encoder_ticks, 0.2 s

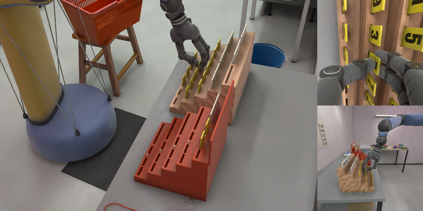R joints 102 56 -115 105 -62 -16 147, 820 -413 98, 37 -7 -93, 91 -16 38, 0, tips 0 -1 173, 15 19 180, -15 18 180. Torso joints 732. Base. Camera 938 -1644 1054, -16 71 -69, 98 18 -4
3212,2688,738,3243,1344,1869,3715,0,0,-1,173,15,19,180,-15,18,180,732,0,0,2048

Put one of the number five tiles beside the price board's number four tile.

3228,2692,749,3250,1320,1880,3721,1,0,8,168,15,11,178,-15,6,176,732,0,0,2048
